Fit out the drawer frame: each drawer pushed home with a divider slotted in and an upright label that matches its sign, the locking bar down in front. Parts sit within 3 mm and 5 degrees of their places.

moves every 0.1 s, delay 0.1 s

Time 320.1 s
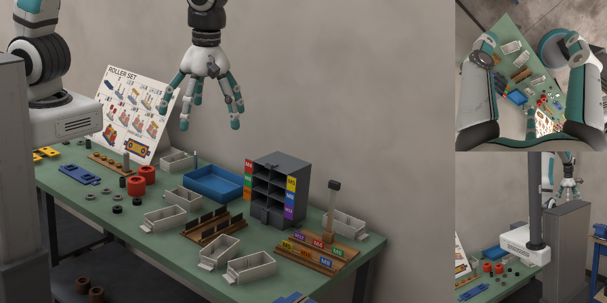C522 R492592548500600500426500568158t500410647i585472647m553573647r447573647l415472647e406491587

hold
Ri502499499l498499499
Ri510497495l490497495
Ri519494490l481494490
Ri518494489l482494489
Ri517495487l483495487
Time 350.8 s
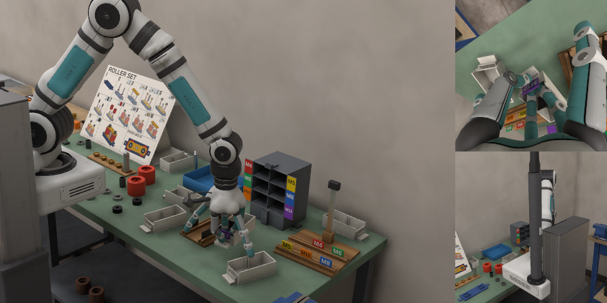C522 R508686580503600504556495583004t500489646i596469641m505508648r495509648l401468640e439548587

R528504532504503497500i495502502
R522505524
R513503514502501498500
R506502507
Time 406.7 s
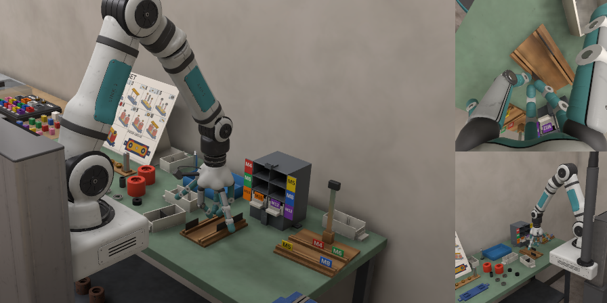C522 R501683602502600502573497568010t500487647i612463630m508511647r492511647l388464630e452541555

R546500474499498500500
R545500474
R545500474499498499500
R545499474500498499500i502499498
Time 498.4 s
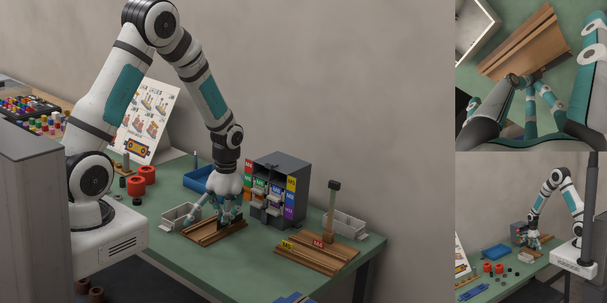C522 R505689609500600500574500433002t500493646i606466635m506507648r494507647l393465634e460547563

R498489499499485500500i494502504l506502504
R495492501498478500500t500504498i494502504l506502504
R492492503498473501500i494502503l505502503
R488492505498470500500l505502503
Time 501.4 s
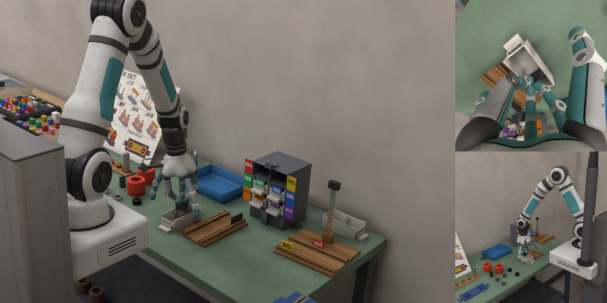C522 R475686624510599496566496575000t500493645i591470644m506506647r494507647l410471645e443544568

R499499499502500502500
R500500499502500502500
R500501499502500502500
R500501499502500502500
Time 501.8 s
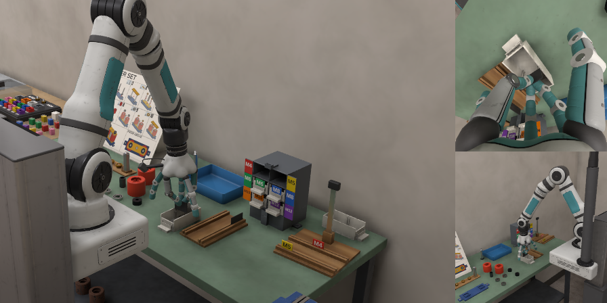C522 R474686624507600499566496575000t500493645i589471645m506506647r494506647l411471645e444543568

R500501499502500502500
R500502498502500502500
R501503497502500503500
R501505497502500503500
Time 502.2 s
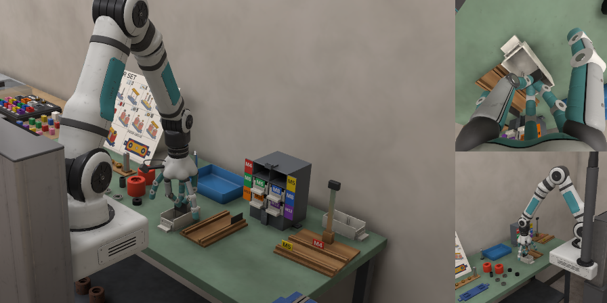C522 R474687624505600501566496575000t500493645i589471645m506506647r494506647l411471645e445544568

R501507498
R500510498501500500500
R500511498501500500500
R500509498501500501500
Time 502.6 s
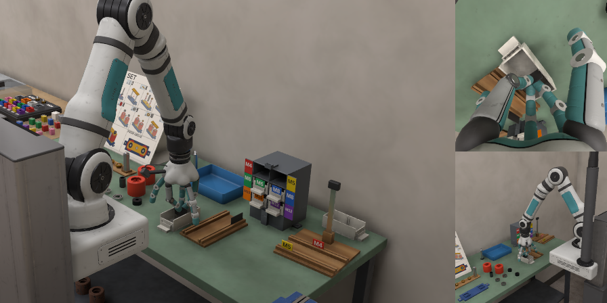C522 R474692624502600503566496575000t500493645i589471645m506506647r494506647l411471645e447545570

R501507498501500501500t500511493r510488490
R501504499
hold
hold
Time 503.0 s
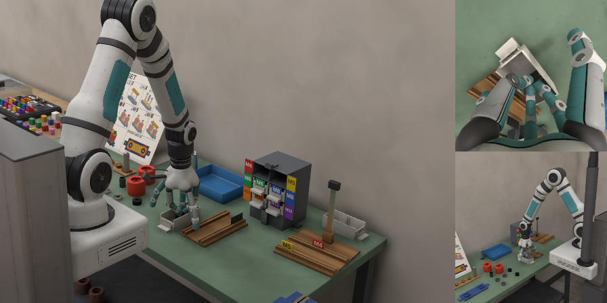C522 R475694624502600504566496575000t500493645i589471645m506506647r494506647l411471645e448547571

hold
Rt500505497m495494496r505494496
Rt500501500m500499500r500499500
Rt500499500m500501500r500501500
Rm500501499r500500499
Rt500499499m500500499r500500499
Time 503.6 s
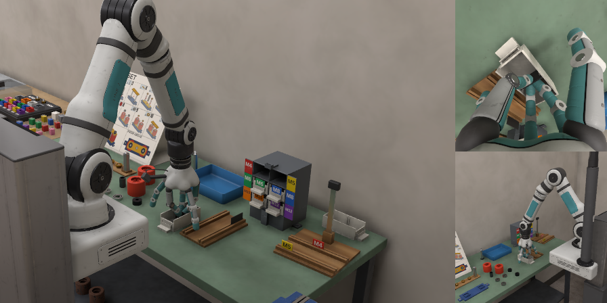C522 R475694624502600504566496575003t500492646i589471645m507507648r493507648l411471645e448546571

Rm500501499r500501499
Rt500497500m501502500r499502500
Rt500497500r499502500
Rt500498500i504499498m501502500r499502500l496499498
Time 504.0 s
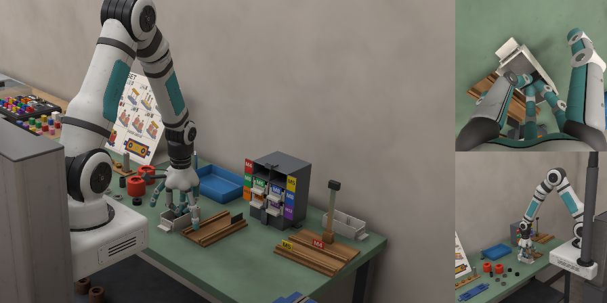C522 R475694624502600504566496575007t500489646i589471645m508509647r492509647l411471645e448547571

Ri514496492l486496492
Rt500500501i516495491m500501500r500501500l484495491
Rt500499501i515495490l487496492
R500496499i510496492l490496492
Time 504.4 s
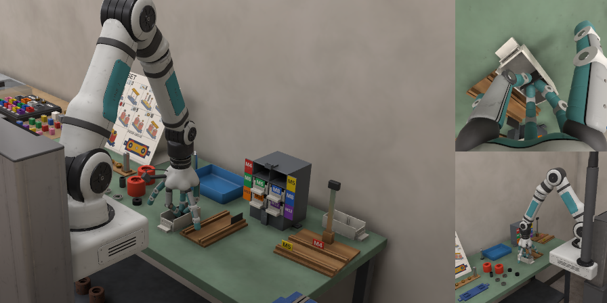C522 R475694624502600504566496575010t500488646i601468639m509510647r492510647l399468639e448547571

R500490499l493497494
R503487496l495498495
R510486492i504499496m499500500l497499497
R520489487
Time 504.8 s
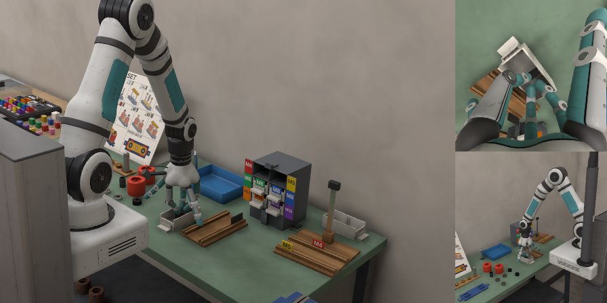C522 R475691624502600504566496575010t500487646i609464633m508510647r492511647l388464630e447545569

R532492481500499500500
R540495476499498500500
R543496474l497499498
R543496473499499500500
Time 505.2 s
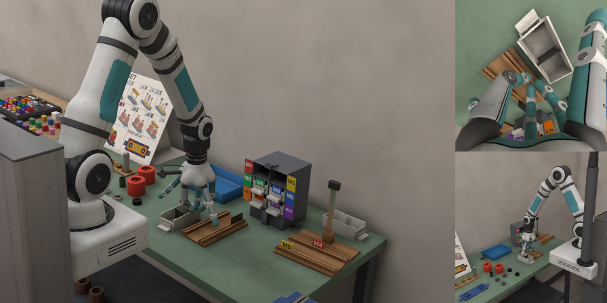C522 R488688617501600504565496576010t500487646i609465633m508510647r492511647l390464632e452544564

R543496473l497499497
R544496473499499500500
R545496473
R544496473499499500500
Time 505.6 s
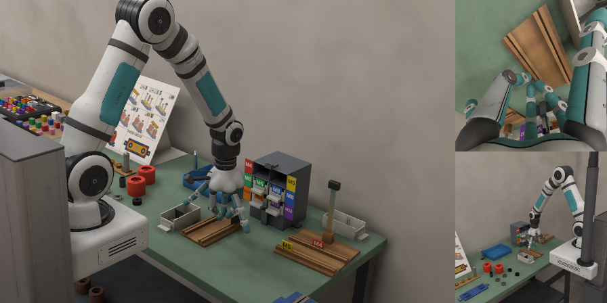C522 R510686604500600503564498577010t500487646i609465633m508510647r492511647l387463629e462546559

R543496473
R544495473499499499500
R544496473
R541496474499499500500
